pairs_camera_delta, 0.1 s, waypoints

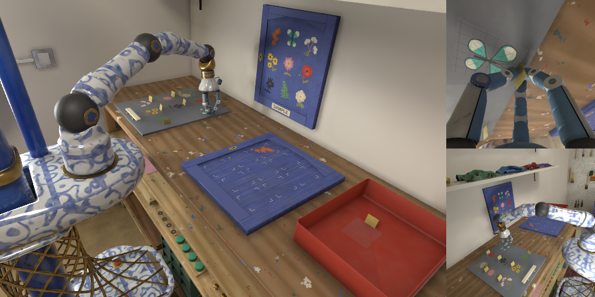R -57 -177 1337, 6 93 37, 47 30 -83, 3, tips 0 -12 147, 6 4 148, -8 5 147. Base. Camera 593, 3 -85 -53

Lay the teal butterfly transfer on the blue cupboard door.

position x=+1 y=-22 z=-14 rotation rx=+0.3 ry=-0.1 rz=+0.2 grip=-3 thumb thumb_x=+0 thumb_y=+9 thumb_z=-3 index index_x=-8 index_y=-5 index_z=-5 middle middle_x=+7 middle_y=-4 middle_z=-5 | base forward=+0 left=+0 turn_left=+0.0
